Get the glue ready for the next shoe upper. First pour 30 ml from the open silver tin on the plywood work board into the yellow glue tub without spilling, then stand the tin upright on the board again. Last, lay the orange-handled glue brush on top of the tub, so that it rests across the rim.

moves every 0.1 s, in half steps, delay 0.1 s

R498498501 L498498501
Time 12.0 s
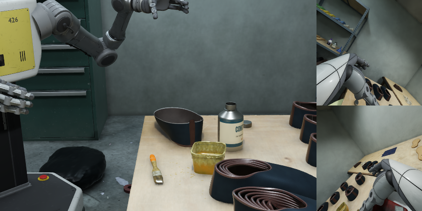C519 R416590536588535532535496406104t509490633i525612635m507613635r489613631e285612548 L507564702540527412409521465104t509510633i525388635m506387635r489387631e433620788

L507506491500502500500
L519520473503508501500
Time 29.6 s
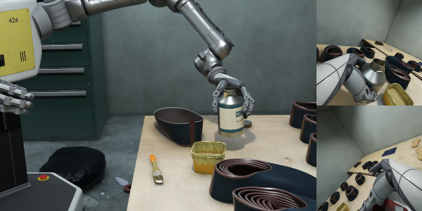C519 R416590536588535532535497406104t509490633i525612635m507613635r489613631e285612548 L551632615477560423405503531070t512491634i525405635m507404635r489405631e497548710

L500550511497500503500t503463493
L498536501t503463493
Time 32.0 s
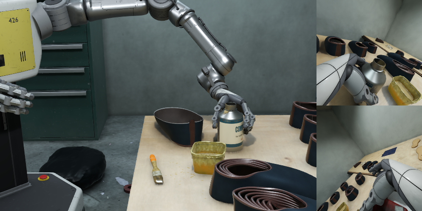C519 R416590536588535532535497406104t509490633i525612635m507613635r489613631e285612548 L551645618473556422405500532086t511498634i525397636m507396636r489399631e499559710

Lt500501500i499499500m500498500r500498500
Li499502500m500502500r500501500
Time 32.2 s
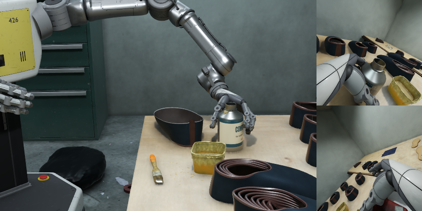C519 R416590536588535532535497406104t509490633i525612635m507613635r489613631e285612548 L551645618473556422405500532098t509505634i525391635m507391636r489393631e499559710

Lt500499500i500503500m500503500
Lt500502500i500499500m500501500r500499500
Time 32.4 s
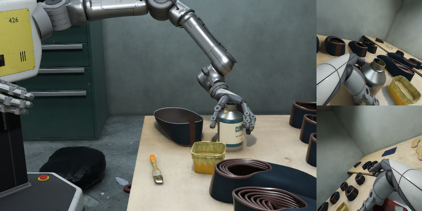C519 R416590536588535532535497406104t509490633i525612635m507613635r489613631e285612548 L551645618473556422405500532096t510504634i525392636m507391636r489393631e499559710

L500488506t499505500i500496500m500496500r500495500
L502474516t499506499i500497500m500494499r500494500
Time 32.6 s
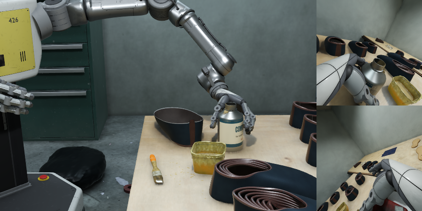C519 R416590536588535532535497406104t509490633i525612635m507613635r489613631e285612548 L551645618473556422405500532095t510504634i525393636m507393636r489393631e499559710

L506460526i500497499
L511450532m500498500
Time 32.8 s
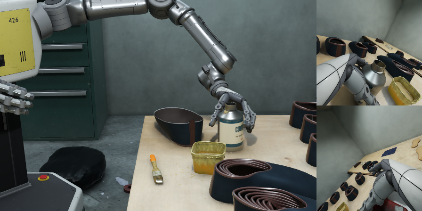C519 R416590536588535532535497406104t509490633i525612635m507613635r489613631e285612548 L552643620473556422405500532103t509509633i525390635m507389636r489389632e499557711

L509438533
L510426535498500501500i500499500e490452528
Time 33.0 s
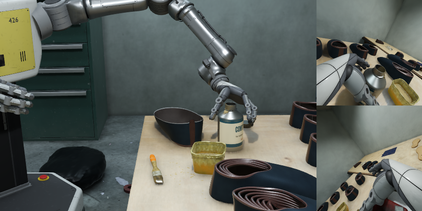C519 R416590536588535532535497406104t509490633i525612635m507613635r489613631e285612548 L553638623474556422405500532104t509510633i525389635m507387635r489387632e498553714

L509416533496500501500e488450529
L507414529e484446526
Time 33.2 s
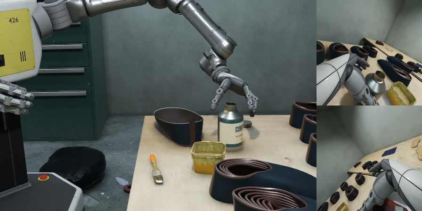C519 R416590536588535532535497406104t509490633i525612635m507613635r489613631e285612548 L554630626474556421405500532104t509510633i525388635m507387635r489387632e497547718

L507416523496502501500e484452524
L506426521e487462520
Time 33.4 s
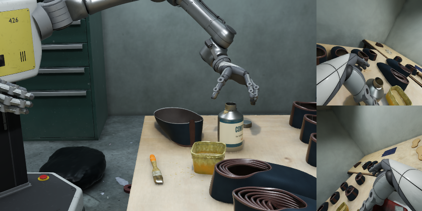C519 R416589536588535532535497406104t509490633i525612635m507613635r489613631e285612548 L555621629474555421405500532104t509510633i525388635m507387635r489387632e495541721

L504450516498500501500e491474510
hold
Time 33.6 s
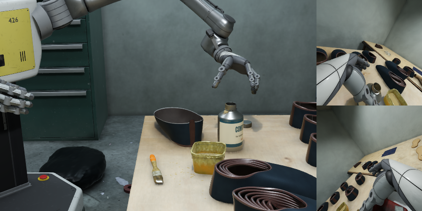C519 R416590536588535532535497406104t509490633i525612635m507613635r489613631e285612548 L556614632473554420405500532104t509510633i525388635m507387635r489387632e493537724

hold
hold
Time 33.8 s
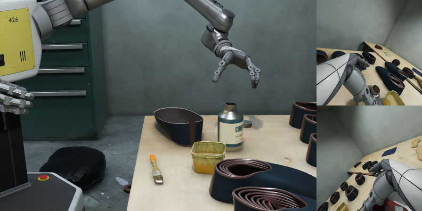C519 R416590536588535532535497406104t509490633i525612635m507613635r489613631e285612548 L556611633473553420405500532104t509510633i525388635m507387635r489387632e493535725

hold
Li499500500m499503500
